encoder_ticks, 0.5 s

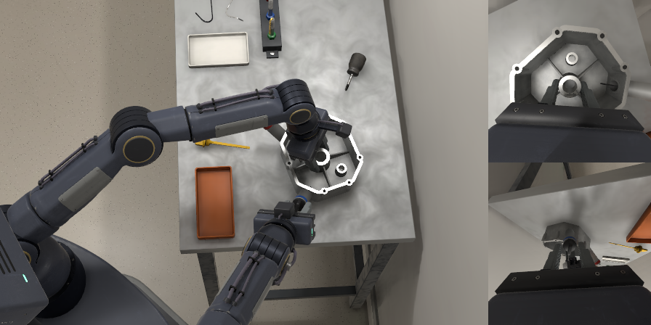R joints -27 9 -23 122 -20 8 159, 500 -177 897, 68 21 -70, -51 83 -24, 33. L joints -23 73 15 31 -20 74 -42, 639 -124 830, 9 -29 -95, -96 -29 0, 41. Torso joints 368. Camera 44 -463 2459, 27 26 -93, 67 -74 -1
1742,2148,1783,3432,1823,2142,3854,33,1782,2881,2223,2397,1816,2893,1574,41,368

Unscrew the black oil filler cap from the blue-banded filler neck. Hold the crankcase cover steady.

1710,2150,1750,3434,1824,2135,3907,0,1783,2882,2223,2396,1817,2895,1574,26,368
